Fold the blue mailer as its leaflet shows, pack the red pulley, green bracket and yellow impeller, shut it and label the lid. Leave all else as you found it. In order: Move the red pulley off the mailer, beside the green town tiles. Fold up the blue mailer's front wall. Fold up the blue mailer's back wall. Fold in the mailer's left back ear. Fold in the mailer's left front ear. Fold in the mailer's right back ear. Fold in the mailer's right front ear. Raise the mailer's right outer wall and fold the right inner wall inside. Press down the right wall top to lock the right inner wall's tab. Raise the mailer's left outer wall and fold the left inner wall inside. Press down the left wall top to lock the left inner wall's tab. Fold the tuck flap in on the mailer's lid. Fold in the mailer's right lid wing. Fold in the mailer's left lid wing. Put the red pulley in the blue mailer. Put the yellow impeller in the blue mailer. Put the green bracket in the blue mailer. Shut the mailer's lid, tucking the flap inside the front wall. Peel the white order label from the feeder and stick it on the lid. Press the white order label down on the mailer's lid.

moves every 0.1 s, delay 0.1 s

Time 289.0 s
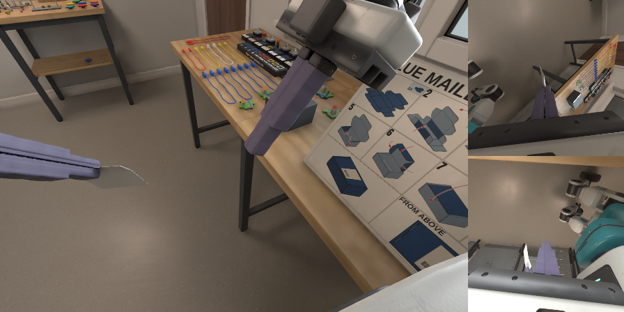C545 R507551302451585481536500407000e610517300 L455556298520582554490447584000e378505221

B479500499
B468500500
R501500499 B459500501
B451500500
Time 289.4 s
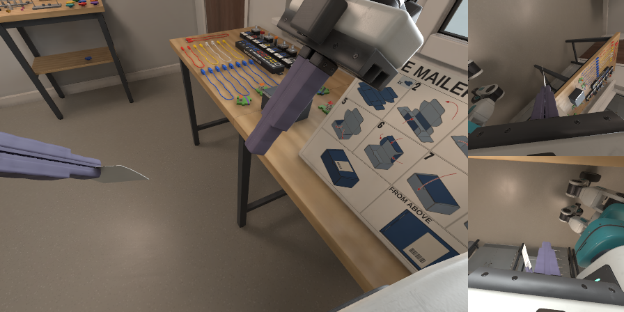C545 R507551302450585481536500407000e611517298 L455556298521582554491447584000e378505219

B444500500
B438500500
B435500501
B433500501
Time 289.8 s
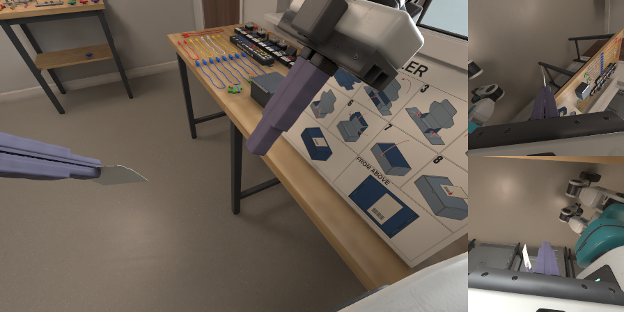C545 R507551302450585481536500407000e612517297 L455556298520582554491447584000e379505218

B433500500
B434500500
B438500500
B443500501
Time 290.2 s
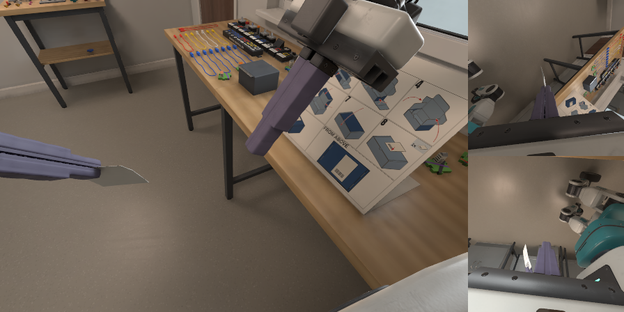C545 R507551302450585481536500407000e612517298 L455555298520582554491447584000e378505219

B450500500
B457500500
B466500500
B476500500
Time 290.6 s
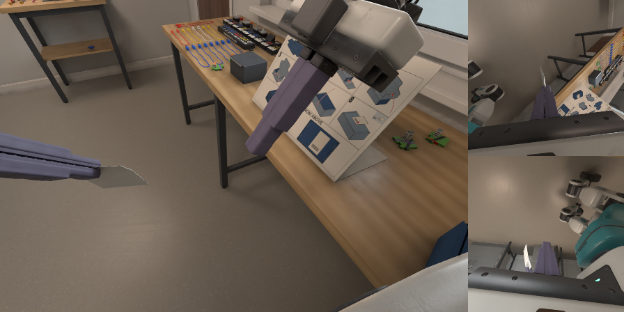C545 R507551302450585481536500407000e611517299 L455555298520582554491447584000e378505220

B486500500
B495500499
B500500495
B501500487
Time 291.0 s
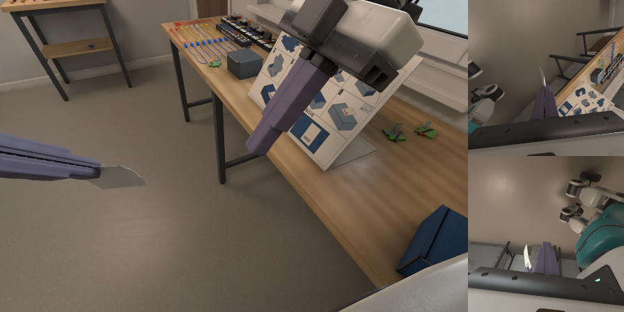C545 R507551302450585481536500407000e611517301 L455555298520582554491447584000e377505222

B499500478
L501500500 B498500470
B497500463
B497500456
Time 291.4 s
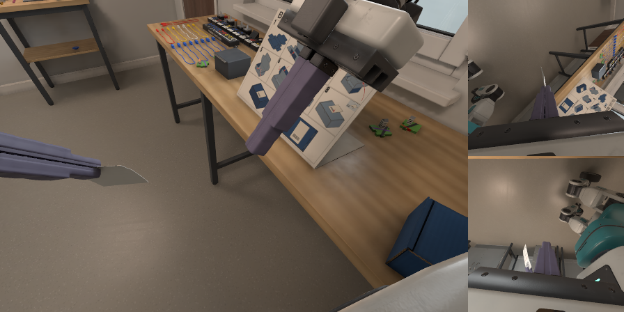C545 R507551302450585481536500407000e612517299 L455556298520582554491447584000e378505224

R501500500 B497500449
L501500500 B497500443
B497500438
B497500433
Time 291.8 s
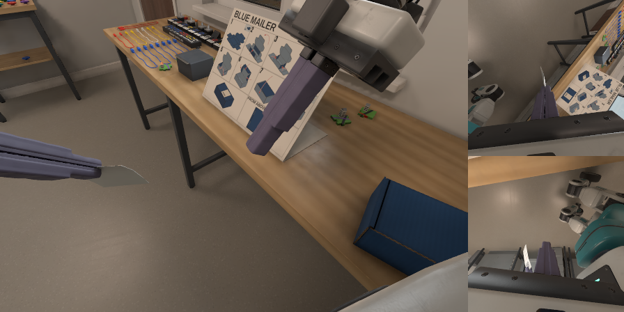C545 R507551302450585481536500407000e611517300 L455556298520582554491447584000e378505222

B497501428
B496501424
B496500422
B496500420
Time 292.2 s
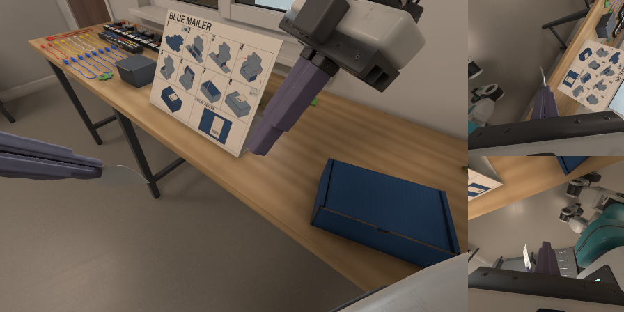C545 R507551302450585481536500407000e614517297 L455556298520582554491447584000e378505226

B496500418
L500500500 B496500417
B496500417
B496501418
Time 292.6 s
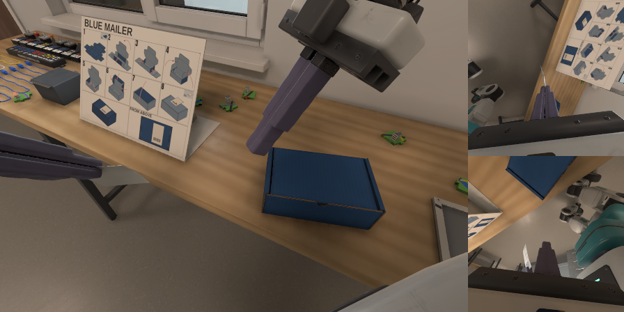C545 R507551302450585481536500407000e614517297 L455556298520582554491447584000e378505226

B495501420
B496500422
B496500425
B497500430
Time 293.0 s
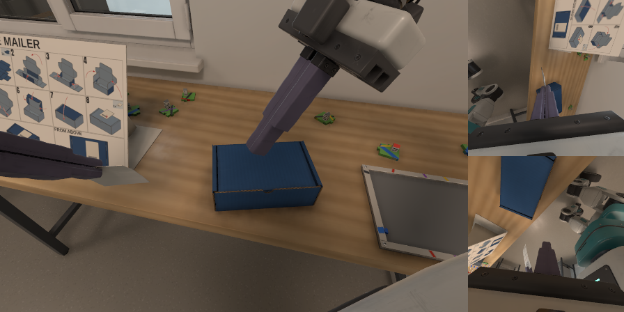C545 R507551302450585481536500407000e613517297 L455556298520582554491447584000e378505226

B497500435
B497500439
B497500445
B497500451
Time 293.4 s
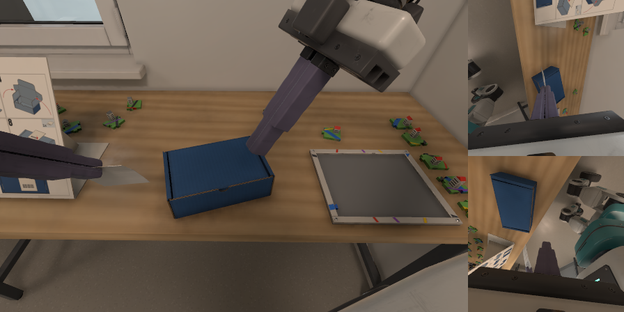C545 R507551302450585481536500407000e612517298 L455556298520582554491447584000e378505224

B498500458
B498500465
L499500500 B499500473
R499500500 B499500481
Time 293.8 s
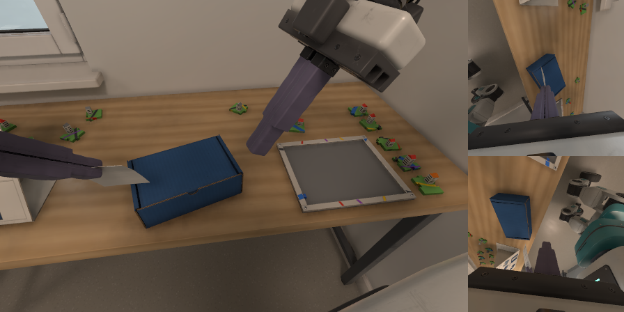C545 R507551302450585481536500407000e611517299 L455556298520582554491447584000e378505223

B500500489
R499500500
hold
hold
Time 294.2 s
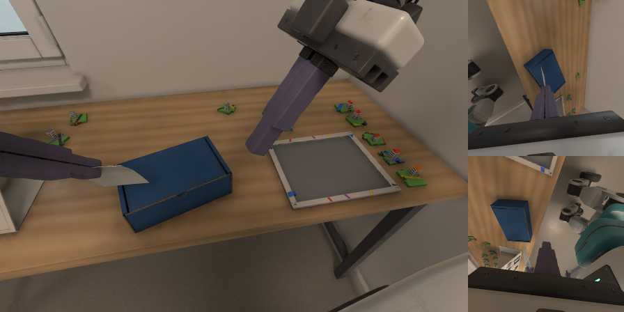C545 R507551302450585481536500407000e610517301 L455556298520582554491447584000e377505222

hold
R501507518500499502530 L506501518506495501500
R502516536500498504500 L513502536511490502500
R501523543499498505500 L520508542513489503500
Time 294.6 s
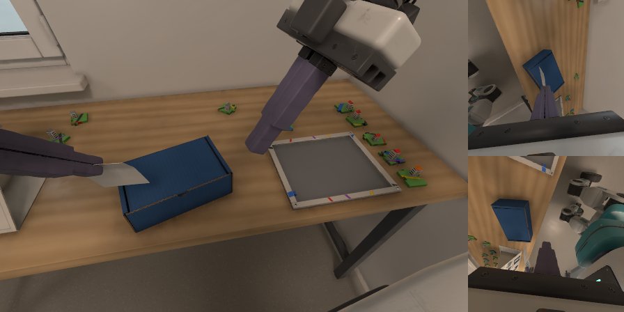C545 R507553307449584481537501407000e611520302 L457556303517579559487442580000e381502229

R496525540499498505500 L523513540513489503500
R491526538499498505500 L524516537513488504500
R486527537498498506500e487508513 L524518536513488504500
R481526535498498506500 L523522534513488504500
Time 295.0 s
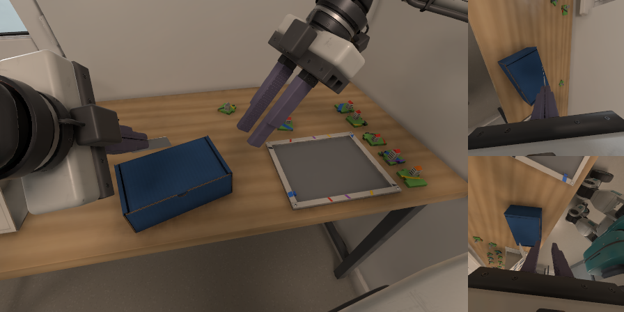C545 R504565326443578476540501409030e607525306 L468563322499565576478426563000e399498251

R476524533498498506500 L519523530512489504500e553507545
R470521530497498507500 L511515518508493503500e535507527
R467519528496499508500 L504505506
R468520527495499508500
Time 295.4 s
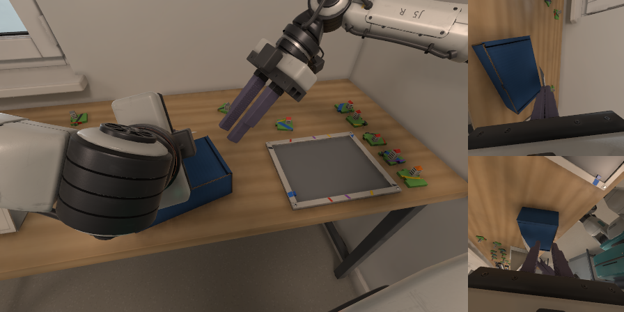C545 R494574338437572470543501410030e595530315 L473569330488556582475418552000e414501264

R473521525495499507500
R485513516498500505500
R495504505500500502500
hold
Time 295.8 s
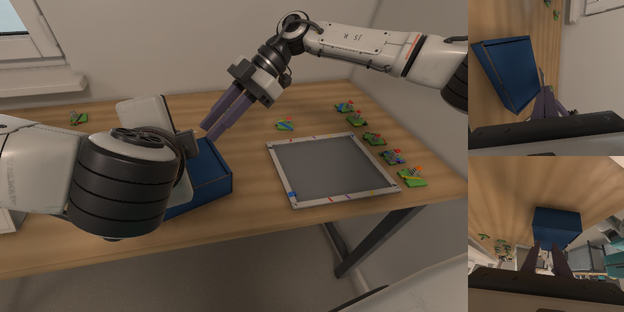C545 R485581347432564466545500411030e586535319 L473569330488556582475418552000e414501264

R499499500
hold
L500501500
L499509499500499500500
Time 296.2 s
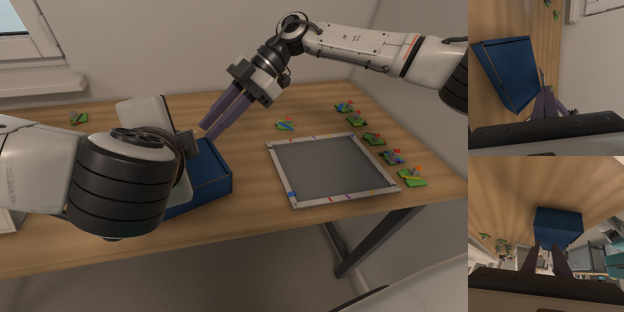C545 R485581347432564466545500411030e586535319 L473569330488556582475418552000e414501264

L498518497500498500500
L500521494
R498501499 L504520491
R486504492 L505520491
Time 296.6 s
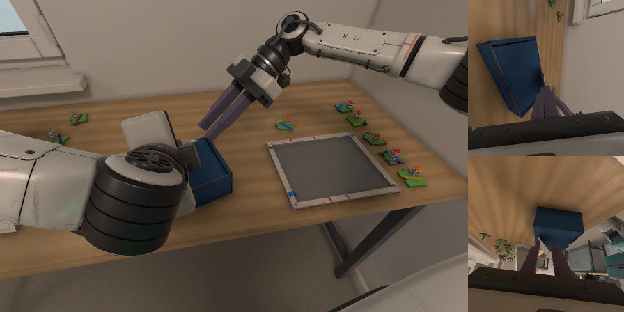C545 R485581347432565466545500411030e586535319 L473577328486556582474418551000e416506268

R473508486 L505521491
R466509483e484499505 L503521492
R467509483 L503520494e509511508
R474510487 L501512497e507504504
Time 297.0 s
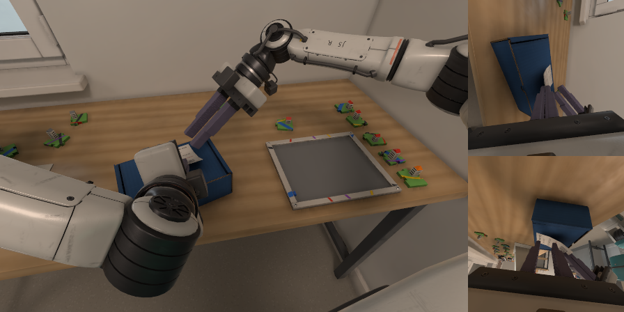C545 R473584341432565466545500411030e580535322 L475585324486555582474418551000e420511271

R483513491 L501504499e503500501
R492514495
R497513499 L500500500500500500514
R500508500
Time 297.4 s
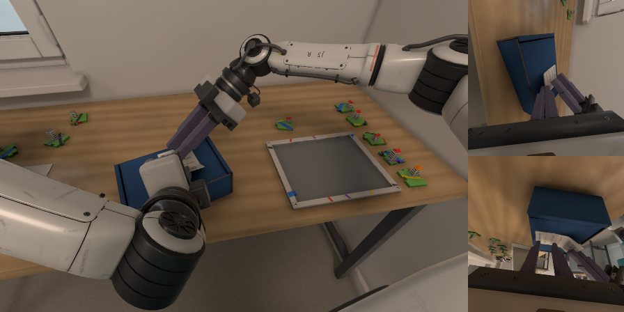C545 R466589338431564466545500411030e577538322 L475588324486555582474418551000e420511272

hold
hold
R501505500
hold
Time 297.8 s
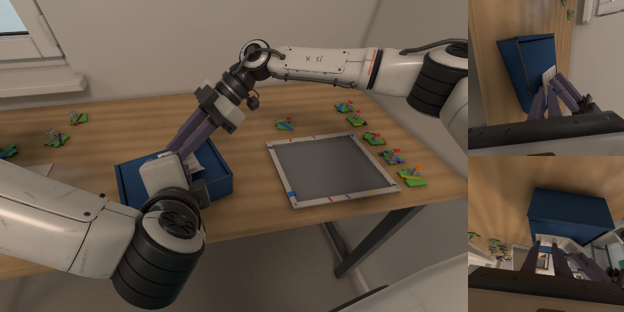C545 R466590338431564466545500411030e577538322 L475588324486555582474418551014e420511272

hold
hold
L501500499
L504498492
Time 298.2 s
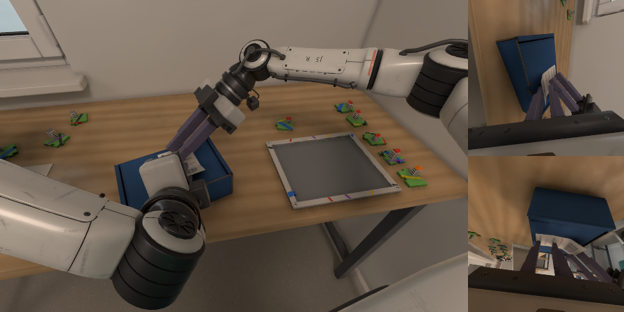C545 R466590338431564466545501411030e577538322 L475588324486555582474418551014e421511272

L506495484
L501485479497500498500
R502503499 L494475478493500496540
R504495495 L487468480490500495540
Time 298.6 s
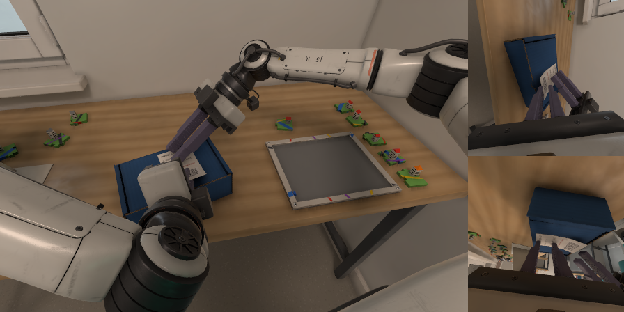C545 R466590338431564466545501411030e577538322 L476583317488558580472420553014e417507269

R507487490 L483466483488500495540
R510487481 L482469487486499494540
R513495475 L483474491485499492539
R512503478 L483476495485500492500
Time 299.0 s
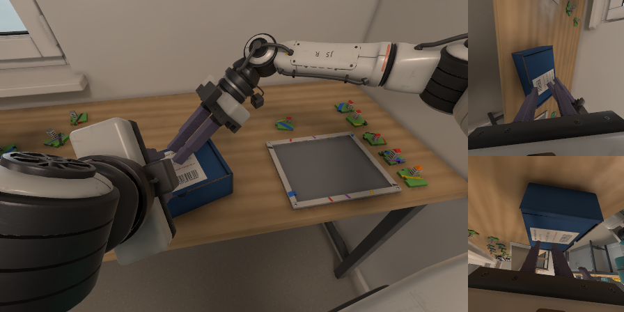C545 R470586332432565466545500410030e584535320 L469569310493573568465434567063e400501254

R508507485 L483478496485500493500
R504511492 L489487497491500495500
R502513497 L497496499497500498500
R500509499
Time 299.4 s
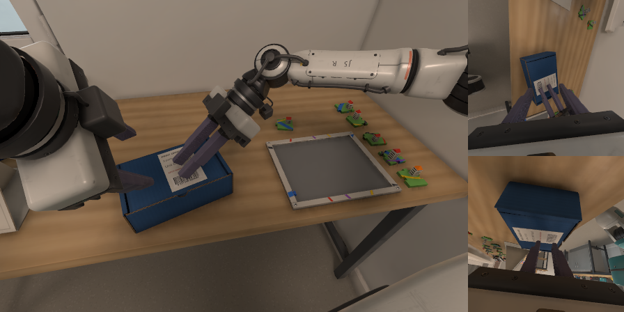C545 R473590326432565466545500410030e587537319 L464562308501584555460450577070e392502247

L500500500
hold
hold
hold
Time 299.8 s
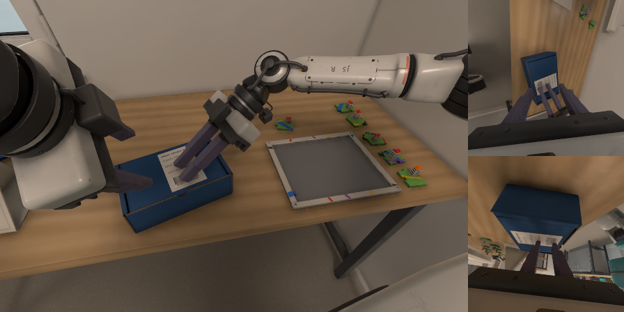C545 R473590326431564466545501410030e587537319 L464562308500584555460450577070e392502247

R507487510500499499540
R516471521
R526468527
R534477529500500499500e512488494
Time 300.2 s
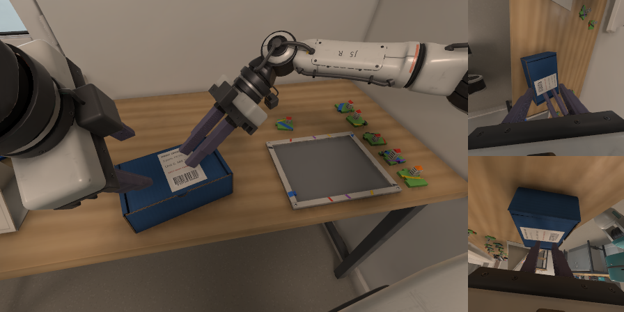C545 R479581333432565466545500411030e590534318 L464562308500584555460450577070e392501247

R537481531e511490494 Le501497499
R538482531501500498500
R538482530
R536483528
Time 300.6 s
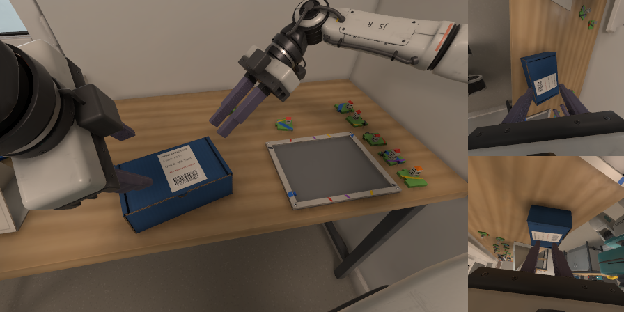C545 R496573347433566466545500411047e594531316 L464562308500584555460450577070e393501247

R522490517500500499500
hold
R499500500
hold
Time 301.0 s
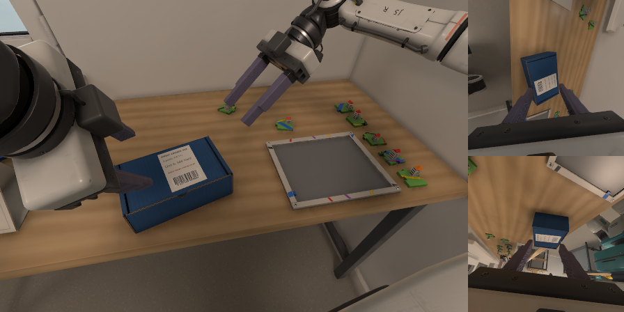C545 R502570351434567466545500411070e594531316 L464562308500584555460450577070e393501247

hold
hold
hold
hold
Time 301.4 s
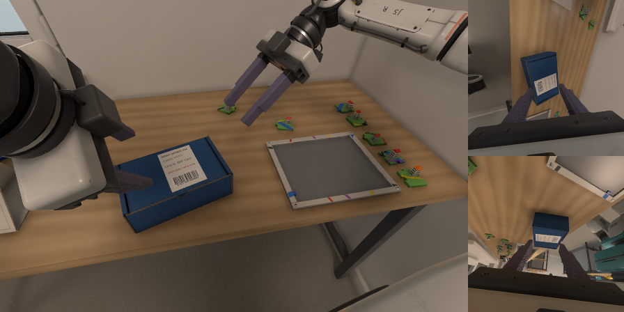C545 R502570351434567466545500411070e594530316 L464562308500584555460450577070e393501247

hold
hold
hold
hold
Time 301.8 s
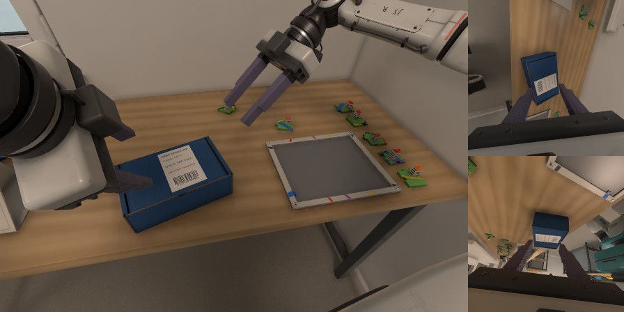C545 R501570351434567466545500411070e594530316 L464562308500584555460450577070e393501247

done
